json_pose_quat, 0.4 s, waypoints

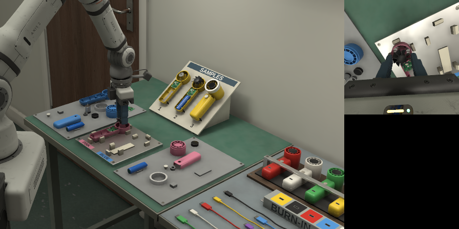R 482 -310 57, 0 0 -100, -93 -37 0, 39. Base. Camera -1230 -451 942, 89 -1 -45, 0 -100 2
{"arm": {"position": [0.482, -0.310, 0.057], "rotation": [0.001, -0.829, 0.559, -0.001], "gripper": 0.039}, "base": [0.000, 0.000, 0.000]}

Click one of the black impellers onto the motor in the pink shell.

{"arm": {"position": [0.483, -0.310, 0.053], "gripper": 0.034}}
